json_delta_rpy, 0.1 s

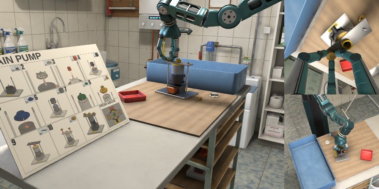R 604 170 175, 0 0 -100, -35 94 0, 24, tips 0 -22 151, 16 9 153, -17 10 152. Base. Camera -195 1160 371, 67 -68 -29, -71 -70 2

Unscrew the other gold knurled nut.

{"arm": {"rotation": {"roll": 0.1, "pitch": 0.1, "yaw": 11.9}, "grip": 0.05, "thumb": {"thumb_x": 0.0, "thumb_y": 2.1, "thumb_z": -0.6}, "index": {"index_x": -1.8, "index_y": -2.5, "index_z": -1.0}, "middle": {"middle_x": 2.7, "middle_y": -1.4, "middle_z": -1.1}}}
